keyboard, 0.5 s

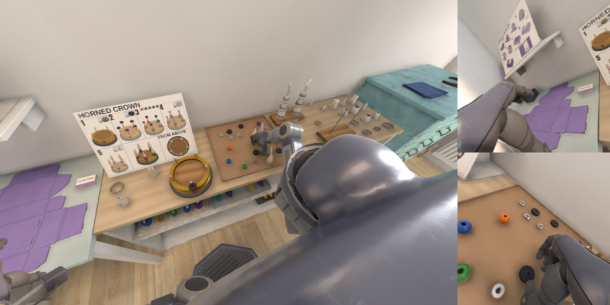R 143 602 494, -10 99 -5, -48 0 88, 25, tips 17 19 106, 16 75 107, 6 44 74, -10 40 66, -22 39 59. L -485 433 22, -46 83 33, 67 56 -49, 96, tips 15 12 123, 21 -106 124, 4 -106 125, -13 -107 122, -28 -104 102. Base. Head -37 52. Camera 634, 0 78 62, 100 0 0

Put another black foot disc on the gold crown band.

R> d1 f20 w2 x1 thumb 0 2 0 index 0 -2 0
